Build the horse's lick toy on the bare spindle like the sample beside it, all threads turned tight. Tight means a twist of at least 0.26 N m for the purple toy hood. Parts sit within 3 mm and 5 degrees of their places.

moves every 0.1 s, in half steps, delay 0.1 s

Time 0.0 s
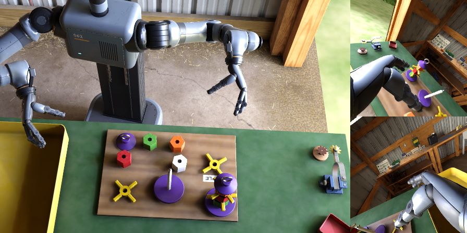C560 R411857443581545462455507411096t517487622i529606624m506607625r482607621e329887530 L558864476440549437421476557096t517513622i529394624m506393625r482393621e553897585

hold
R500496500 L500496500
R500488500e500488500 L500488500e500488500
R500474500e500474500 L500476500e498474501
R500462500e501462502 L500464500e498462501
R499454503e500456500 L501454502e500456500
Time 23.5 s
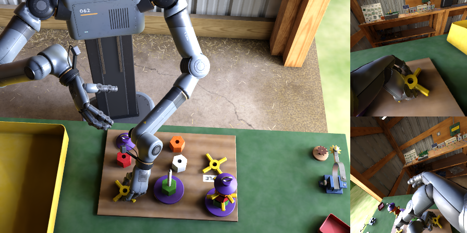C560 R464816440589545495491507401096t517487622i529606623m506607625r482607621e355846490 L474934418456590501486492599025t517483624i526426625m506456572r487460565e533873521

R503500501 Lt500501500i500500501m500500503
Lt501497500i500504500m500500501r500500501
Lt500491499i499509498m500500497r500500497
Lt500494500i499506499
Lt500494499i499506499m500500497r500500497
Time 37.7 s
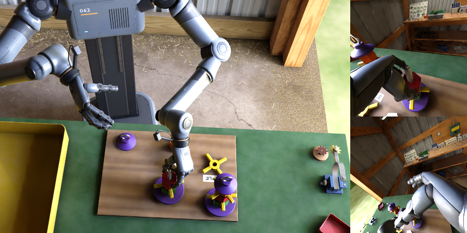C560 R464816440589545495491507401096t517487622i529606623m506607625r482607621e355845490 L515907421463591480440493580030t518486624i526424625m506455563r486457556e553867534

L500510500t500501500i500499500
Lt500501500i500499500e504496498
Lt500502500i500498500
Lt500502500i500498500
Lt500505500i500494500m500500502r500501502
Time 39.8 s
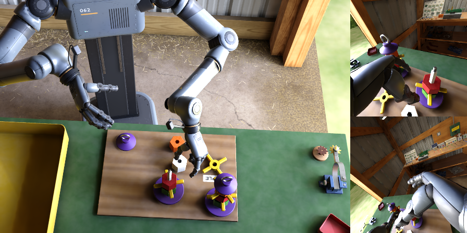C560 R464815441589545495491507401096t517487622i529606623m506607625r482607621e355845490 L529900432468591474426493567045t517496624i527412625m506456575r487460567e560864543

L552524545504462498500e505510537
L547528543504464498500e503510531
L544528542504464498500t500501500i500501500
L547530543504464498500t500497500i500505500m500500499r500500499
L552534545502462499500t499500500i500501500m500500501r500500501
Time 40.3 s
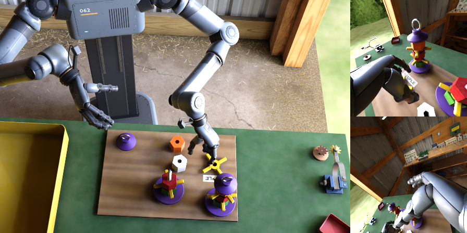C560 R464816440589545495491507401096t517487622i529606623m506607625r482607621e355845490 L543906444479592467408493538041t517494624i527416625m506456575r487460567e562866553

L555540546502462499500i500502500m500500501r500500501
L555544546504464498500t499499500i500497500m500500501r500500501
L543546534504474498500t500499500i500498500e497506519
L528544518502484499500
L514528507502492499500
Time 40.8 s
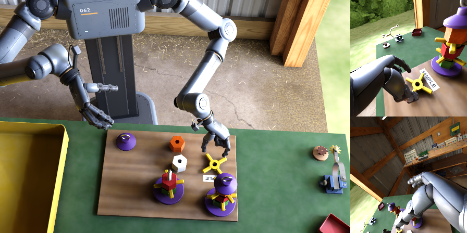C560 R464815441589545495491507401096t517487622i529606623m506607625r482607621e355845490 L557917454490593464401493509039t517492624i527416625m506456575r487460567e560870560

hold
hold
hold
hold
hold
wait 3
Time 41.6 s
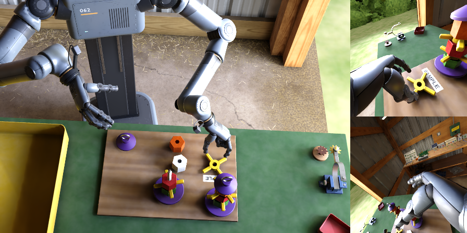C560 R464816440589545495491507401096t517487622i529606623m506607625r482607621e355845490 L558920455491593465400493507039t517492624i527416625m506456575r487460567e560870561

L500518491500498500500t500497500i500503500
L502538484500496500500
L500550480
L498550479498498501500t500500499i500502500m500500499r500500499
L496542482t500496500i499506500m500500498r500500498
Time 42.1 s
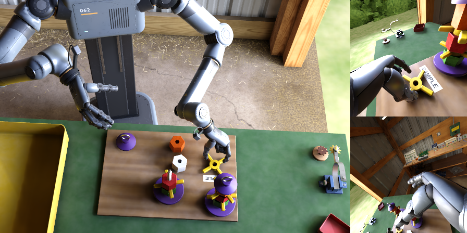C560 R464816440589545495491507401096t517487622i529606623m506607625r482607621e355845490 L558928451492593465400493505035t517489624i527419625m506456575r487460567e557873558

L497532488t500498500i500503500m500500499r500500499
L498516496t500499500
Lt500495499i499505499
L500500500t500501500i500500499m500500501r500500501
Lt500496500i499505500m500500499r500499500
Lt500498501i500501501m500500501r500500501
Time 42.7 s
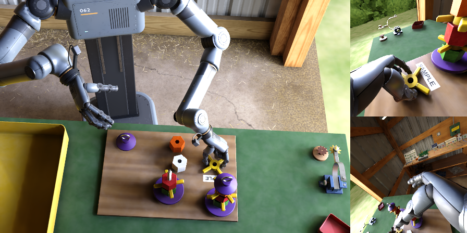C560 R464816440589545495491507401096t517487622i529606623m506607625r482607621e355845490 L557933449492593464400493505028t517485623i526425624m506456574r487460566e554876555

Lt500495500i500504501
Lt500495500i500505500m500500501
Lt500495500i500506500
Lt500499500i500503500
Lt501497499i500504499m500500499r500500499
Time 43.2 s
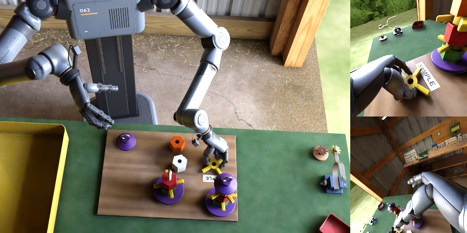C560 R464816440589545495491507401096t517487622i529606623m506607625r482607621e355845490 L557933449492593464400493505022t517481624i526429625m506456575r487460567e554876555

Lt501492499i500508498m500500497r500500497
Lt501490498i499509497
Lt501489499i499510498m500500497r500500497
Lm500500497r500500497
Lt501489498i499510498m500500497r500500497
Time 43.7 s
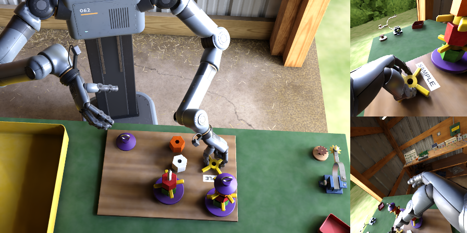C560 R464816440589545495491507401096t517487622i529606623m506607625r482607621e355845490 L557933449492593464400493505020t516480623i526431625m506456572r487460564e554876555

Lm500500497r500500497
L500496500i499511497m500500497r500500497
L498476501t502490498m500500497e510490498
L496454500m500500497r500499497e516484497
L482430493500504500500
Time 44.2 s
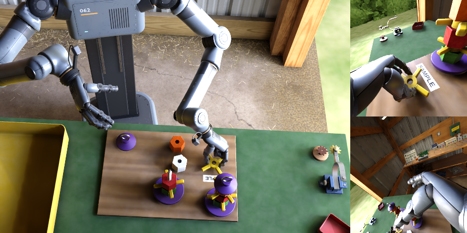C560 R464816440589545495491507401096t517487622i529606623m506607625r482607621e355845490 L557930449492593464400493505020t515480623i526431625m506456567r487460559e555875555

L468416486502510499500t503489499m500500497
L454412479502516499500m500499498r500499499
L445418474500518500500
L438422473500520500500e501484462
L435424471500520500500e499482457
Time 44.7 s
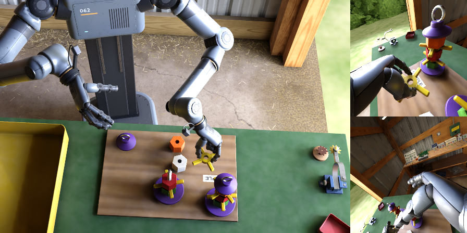C560 R464816440589545495491507401096t517487622i529606623m506607625r482607621e355845490 L546908444488593465402493516020t516480624i526431625m506455564r487458557e557871551

L435428471500520500500e493486455
L434428470500520500500e489488450
L434428470500518500500e486486447
L434428470500518500500e483484446
L446440476500514500500e484484453
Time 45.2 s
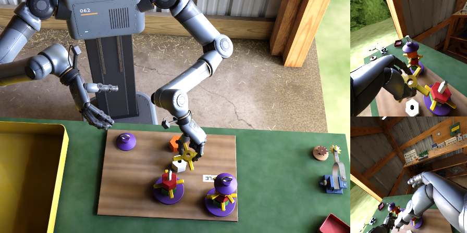C560 R464816440589545495491507401096t517487622i529606623m506607625r482607621e355846490 L528889436482593468406493534020t516480624i526431625m506455564r487458557e555867538

L460456483500508500500
L479476492
hold
L500500500
hold
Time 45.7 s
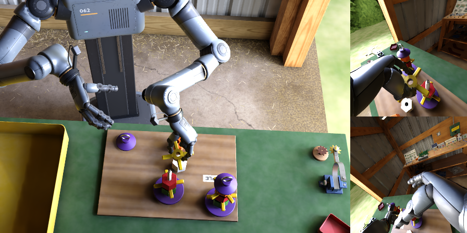C560 R464816440589545495491507401096t517487622i529606623m506607625r482607621e355846490 L520881432481593469408493538020t516480624i526431625m506455564r487458557e552865529

L499500498
L490500482501502502500
L480498465
L474496455501500502500
R497500499 L472498451502500504500
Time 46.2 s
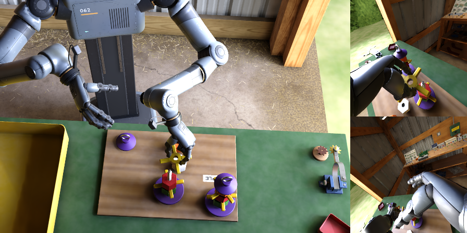C560 R464816441589545495491507401096t517487622i529606623m506607625r482607621e355845490 L518881427479593470408492539020t516480624i526431625m506455564r487458557e550864526

L478510464
L487522480
R503498503 L497528493
L502526499
L503528501
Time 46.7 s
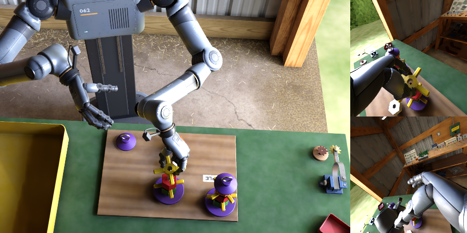C560 R464815440589545495491507401096t517487622i529606623m506607625r482607621e355845490 L514885420478593470408491539020t516480624i526431625m506455564r487458557e544864520

L500526500
L498528501e502504506
R498500501 L498530501
L501544502
L501556502
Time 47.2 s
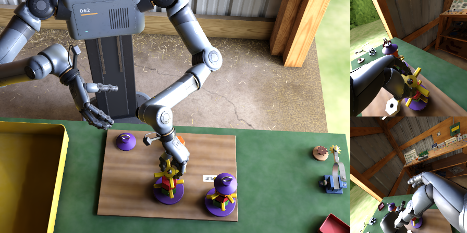C560 R464815441589545495491507401096t517487622i529606623m506607625r482607621e355845490 L514893420478593470408491539020t516480624i525431625m506455564r487458557e544866522

L500550500
L500536500t502491498i499508498r500499500
L500520500t501497500i500503500
L500510500t500501500i500499500r500501500
Lt500501500i500499500r500501500
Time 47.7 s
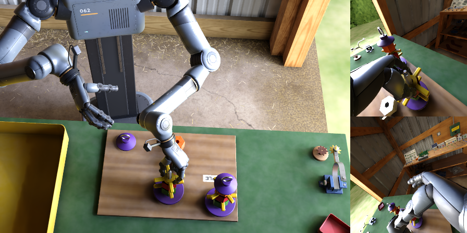C560 R464815441589545495491507401096t517487622i529606623m506607625r482607621e355845490 L514903420478593470408491539021t516481624i526431625m506455564r486457557e543869524

Lt500502500i500498500
Lt500502500i500497500
Lt500505500i501492500m500500502r500500502
Lt500509500i501486500m500501505r500501505
Lt500506500i501484500m500502507r500502506
Li501492500m500501507r500501506
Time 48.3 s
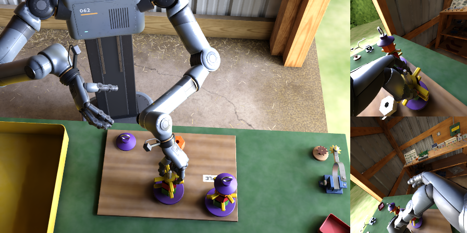C560 R464815441589545495491507401096t517487622i529606623m506607625r482607621e355845490 L514904421478593470408491539030t516486624i526424625m506455566r487459559e543870524

Li500499500m500500506r500500505
Li500503500
Lr500500502
Lm500500501
Lt501500500m500500501
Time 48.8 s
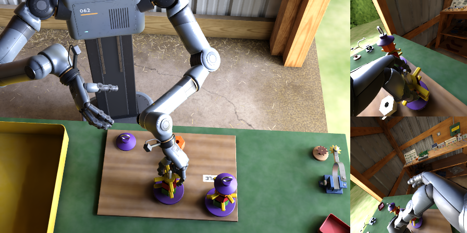C560 R464815441589545495491507401096t517487622i529606623m506607625r482607621e355845490 L514904421478593470408491539036t516490624i527418625m506456574r487460566e543870524

L501496502
R500500500 L506476508
L511456521e521486508
L519448548500498500500
L523456573502498499500
L523480588
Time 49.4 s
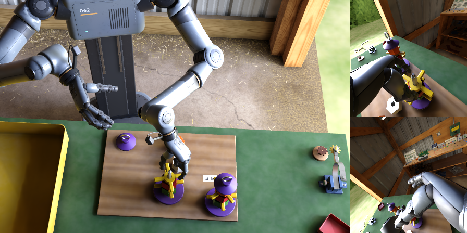C560 R464816440589545495491507401096t517487622i529606623m506607625r482607621e355845490 L516896426478593470408491539036t517490624i527418625m506456575r487460566e547868527

L518506597501498497500t500503500i501496500e539512575
L514524598t500508500i501492500e537510580
L513532595501498497500e531508582
L512538593501498497500e525506583
L510542594501498497500e520502585
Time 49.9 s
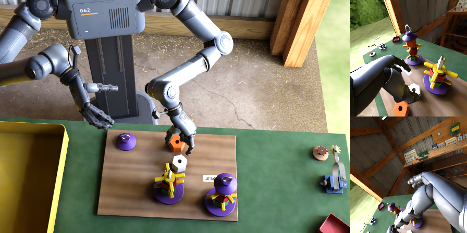C560 R464816440589545495491507401096t517487622i529606623m506607625r482607621e355845490 L521898450480593470408493537045t517496624i527411625m506456575r487460566e557870547

L509544590501498497500e519496583
L508546584501498497500e515490579
L506546559e508494558
L501544532500498500500e501500532
L497528512e497502512
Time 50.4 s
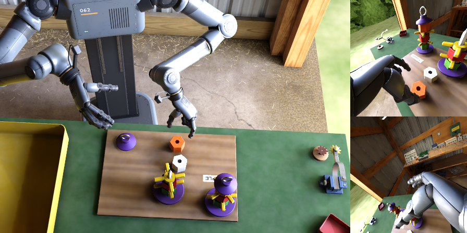C560 R464815441589545495491507401096t517487622i529606623m506607625r482607621e355845490 L523909473483594470407495536048t517498624i527410625m506456575r487460566e561869568

L497510503502500499500e499502503
hold
R498500501
R501498502 L502498499
hold
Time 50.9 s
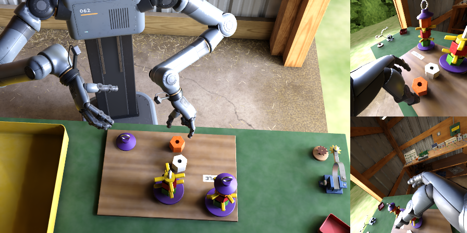C560 R464816440589545495491507401096t517487622i529606623m506607625r482607621e355845490 L523913474483594470407495536048t517498624i527410625m506456575r487460566e561870570

L502500499
L502500499
hold
hold
L498520494498498501500t500498500i500503500
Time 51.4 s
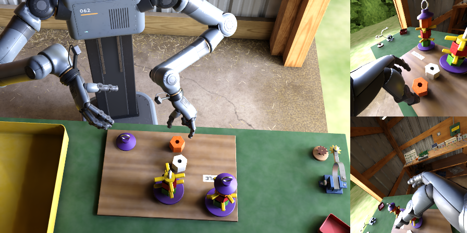C560 R464815441589545495491507401096t517487622i529606623m506607625r482607621e355845490 L523913474483594471407495536048t517498624i527410625m506456575r487460566e561870570

L494542487498496501500t500499500i500504500
L492554482t500494500i499508500m500500498r500500499
L489556481500498500500t500497500i500505500m500500501r500500501
L491546484t500496500i500505500m500500501
L495532489t500497500i500502500m500500501r500500501e491508489
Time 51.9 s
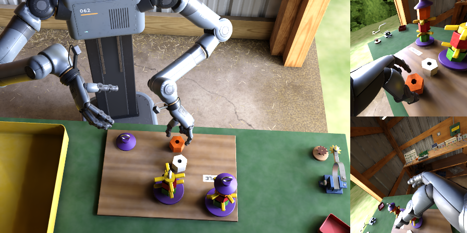C560 R464816440589545495491507401096t517487622i529606623m506607625r482607621e355845490 L521925471484594470406495534040t517494624i527417625m506456575r487460566e557875568

L498518494e499500492
Lt500497500
hold
Lt500497500i500503500
Lt500497500i500505500
Lt500497500
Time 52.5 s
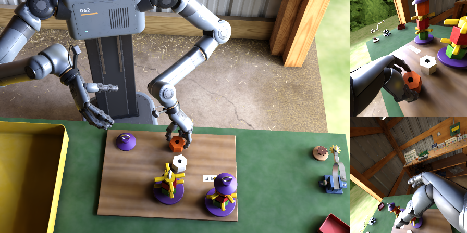C560 R464815441589545495491507401096t517487622i529606623m506607625r482607621e355845490 L521928469484594469406495534034t517489624i527420625m506456575r487460567e556876566

Lt500497500i500499500
Lt500497500i500499500
Li500505500m500500499r500500499
Lt500492499i499510499m500500497r500500497
Lt500488499i499514498
Lm500500497r500500497
Lt502486499i499514498m500500497r500500497
